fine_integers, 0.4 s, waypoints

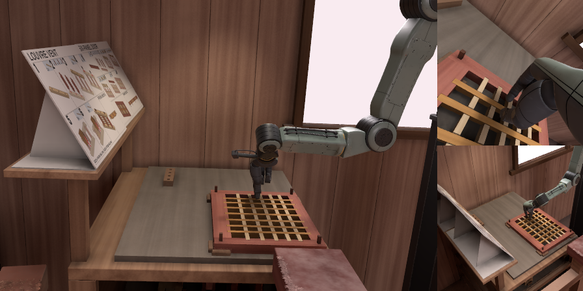R 517 -90 74, -5 -6 -100, -10 -99 7, 6, tips 20 38 148, 21 75 150, 8 53 89, -14 49 80. Base. Camera 764 1267 592, -8 -96 -26, -100 7 5
51748,-9008,7438,30702,-1606,-679,618,1952,3831,14840,2081,7458,15030,811,5259,8914,-1391,4879,7951,0,0,0

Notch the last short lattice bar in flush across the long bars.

50182,-8971,15889,30709,285,-698,2308,1944,2673,14840,1989,8543,14968,809,5259,8924,-1391,4880,7874,12,0,4
